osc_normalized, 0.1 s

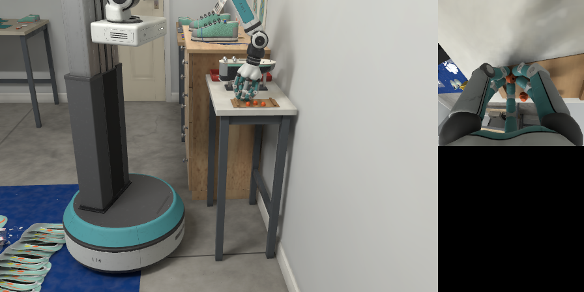R 569 82 841, -19 -7 -98, 62 -78 -7, 21, tips 0 -18 147, 17 -6 147, 11 15 147, -11 15 147, -18 -6 147. Camera 830 -1531 1379, -20 88 -43, 97 23 3

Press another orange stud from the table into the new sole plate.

[0.000, 0.000, 0.000, 0.000, 0.000, 0.000, 0.97, 0.000, 0.008, 0.000, -0.011, 0.004, 0.000, -0.007, -0.009, -0.001, 0.007, -0.011, 0.001, 0.010, 0.004, 0.000]
